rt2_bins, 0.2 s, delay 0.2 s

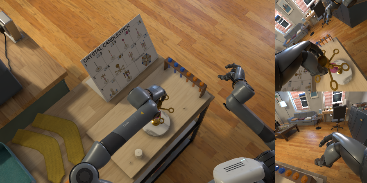R 537 -424 1016, 67 18 -72, 26 -97 0, 29, tips 17 15 124, 26 78 125, 6 43 74, -13 41 66. L 539 -37 1065, -1 0 -100, -41 91 1, 48, tips 17 -13 124, 26 -78 125, 6 -78 125, -13 -41 61. Camera 67 270 2229, 43 -20 -88, -48 -88 -4

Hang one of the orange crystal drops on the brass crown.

0 128 128 128 128 128 128 178 128 128 128 128 128 128 128 128 128 128 128 128 128 129 128 129 131 197 127 128 128 128 128 128 128 128 128 128 128 128 129
